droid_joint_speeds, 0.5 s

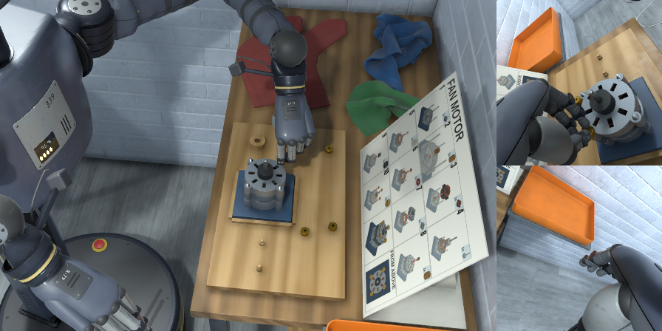R joints 99 76 -65 136 -96 93 -121, 402 -271 278, 0 0 -100, 100 0 0, 96, tips 15 -12 123, 21 106 124, 4 106 125, -13 107 122, -28 104 102. L joints 79 67 -79 110 100 -57 -24, 490 226 121, 1 -1 -100, -46 89 -1, 0, tips 16 -42 122, 22 -57 123, 5 -46 120, -10 -42 56, -22 -42 51. Torso joints 630. Camera 721 -523 1049, -24 58 -78, 92 38 0

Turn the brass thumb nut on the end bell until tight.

[0.01, 0.00, 0.00, 0.01, 0.00, 0.01, 0.01, 0.00, 0.000, 0.000, 0.000, 0.000, 0.000, 0.000, 0.000, 0.000, 0.000, 0.000, 0.000, 0.000, 0.000, 0.000, 0.000, -0.01, -0.26, 0.07, -0.44, 0.51, -0.58, -1.22, 1.00, 0.000, 0.000, 0.000, 0.000, 0.000, 0.000, 0.000, 0.000, 0.000, 0.000, 0.000, 0.000, 0.000, 0.000, 0.000, 0.000]
